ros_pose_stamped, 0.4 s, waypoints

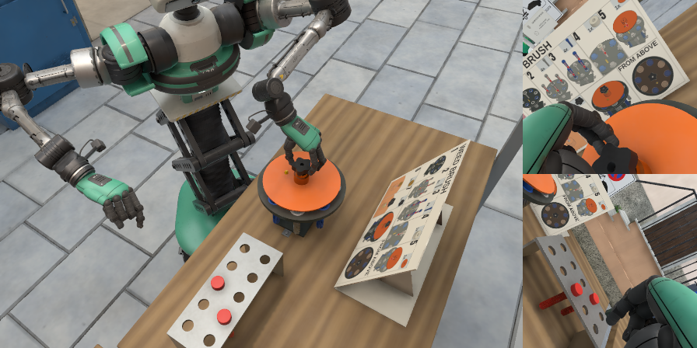R 475 -397 252, 48 -7 -87, 68 66 32, 27, tips 15 18 124, 15 76 125, 7 44 74, -10 40 66, -21 39 60. L 542 45 224, -1 -1 -100, -89 -46 1, 42, tips 15 -18 124, 23 -75 125, 6 -75 125, -10 -40 62, -21 -40 56. Base. Camera 1066 -374 966, -57 32 -76, 54 84 -5
right_pose: {position: {x: 0.4746, y: -0.3971, z: 0.2523}, orientation: {x: 0.405, y: 0.879, z: 0.070, w: 0.242}}
right_gripper: {position: 0.0267}
right_thumb: {thumb_x: 0.0153, thumb_y: 0.0180, thumb_z: 0.1242}
right_index: {index_x: 0.0152, index_y: 0.0755, index_z: 0.1252}
right_middle: {middle_x: 0.0066, middle_y: 0.0437, middle_z: 0.0737}
right_ring: {ring_x: -0.0096, ring_y: 0.0401, ring_z: 0.0660}
right_little: {little_x: -0.0210, little_y: 0.0387, little_z: 0.0600}
left_pose: {position: {x: 0.5417, y: 0.0452, z: 0.2240}, orientation: {x: 0.854, y: -0.521, z: 0.000, w: 0.005}}
left_gripper: {position: 0.0424}
left_thumb: {thumb_x: 0.0149, thumb_y: -0.0178, thumb_z: 0.1243}
left_index: {index_x: 0.0234, index_y: -0.0753, index_z: 0.1254}
left_middle: {middle_x: 0.0063, middle_y: -0.0751, middle_z: 0.1249}
left_ring: {ring_x: -0.0096, ring_y: -0.0403, ring_z: 0.0620}
left_little: {little_x: -0.0208, little_y: -0.0396, little_z: 0.0560}
base: {forward: 0.0000, left: 0.0000, turn_left: 0.000}

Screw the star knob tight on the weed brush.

right_pose: {position: {x: 0.4749, y: -0.3975, z: 0.2521}, orientation: {x: 0.406, y: 0.879, z: 0.069, w: 0.242}}
right_gripper: {position: 0.0269}
right_thumb: {thumb_x: 0.0151, thumb_y: 0.0178, thumb_z: 0.1242}
right_index: {index_x: 0.0152, index_y: 0.0760, index_z: 0.1252}
right_middle: {middle_x: 0.0067, middle_y: 0.0435, middle_z: 0.0732}
right_ring: {ring_x: -0.0097, ring_y: 0.0401, ring_z: 0.0658}
right_little: {little_x: -0.0207, little_y: 0.0386, little_z: 0.0601}
left_pose: {position: {x: 0.5418, y: 0.0442, z: 0.2256}, orientation: {x: 0.550, y: -0.835, z: 0.003, w: 0.004}}
left_gripper: {position: 0.0278}
left_thumb: {thumb_x: 0.0168, thumb_y: -0.0368, thumb_z: 0.1202}
left_index: {index_x: 0.0226, index_y: -0.0646, index_z: 0.1233}
left_middle: {middle_x: 0.0063, middle_y: -0.0654, middle_z: 0.1230}
left_ring: {ring_x: -0.0096, ring_y: -0.0403, ring_z: 0.0581}
left_little: {little_x: -0.0208, little_y: -0.0395, little_z: 0.0540}
base: {forward: 0.0001, left: 0.0000, turn_left: 0.000}
